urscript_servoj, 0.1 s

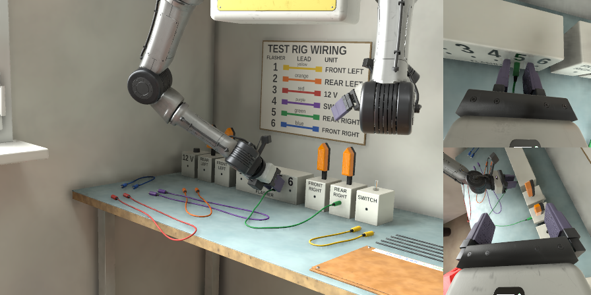R joints -36 3 -1 140 -135 73 -48, 239 -119 291, 41 68 -61, 80 -59 -12, 94. L joints 15 34 -86 89 -52 -43 -77, 337 113 57, 76 -33 -56, -40 -92 1, 27. Torso joints 611. Base. Camera -1318 -388 456, 91 37 -17, 38 -92 2
servoj([-0.6294, 0.0517, -0.0202, 2.4442, -2.3552, 1.2783, -0.8455]) # right
rq_move(0) # right
servoj([0.2697, 0.5947, -1.5063, 1.5520, -0.9146, -0.7429, -1.3405]) # left
rq_move(183) # left
set_torso([0.611])
set_base([0.000, 0.000, 0.0000])

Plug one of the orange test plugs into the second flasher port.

servoj([-0.6305, 0.0505, -0.0219, 2.4439, -2.3566, 1.2773, -0.8462]) # right
servoj([0.2540, 0.6525, -1.5107, 1.6513, -0.8979, -0.7785, -1.3765]) # left
